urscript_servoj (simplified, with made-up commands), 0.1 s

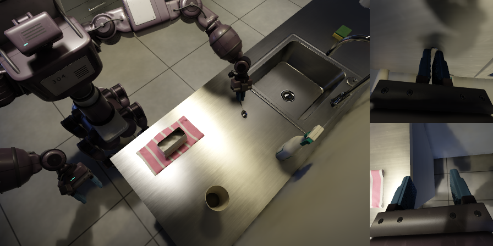R joints 121 73 -120 132 -146 55 107, 603 -201 154, 75 7 -65, 9 -100 0, 60. L joints 75 86 -93 68 142 -40 -59, 672 591 20, 45 -29 -85, 53 85 -1, 7. Torso joints 212. Camera 886 -2 925, -30 28 -91, 67 74 0
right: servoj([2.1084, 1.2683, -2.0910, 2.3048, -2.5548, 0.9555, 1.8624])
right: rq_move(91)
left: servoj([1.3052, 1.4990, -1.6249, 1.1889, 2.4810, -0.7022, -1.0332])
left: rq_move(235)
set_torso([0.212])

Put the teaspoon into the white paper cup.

right: servoj([2.1110, 1.2697, -2.0906, 2.3058, -2.5531, 0.9560, 1.8611])
left: servoj([1.3111, 1.5037, -1.6240, 1.1942, 2.4780, -0.7104, -1.0249])
left: rq_move(255)
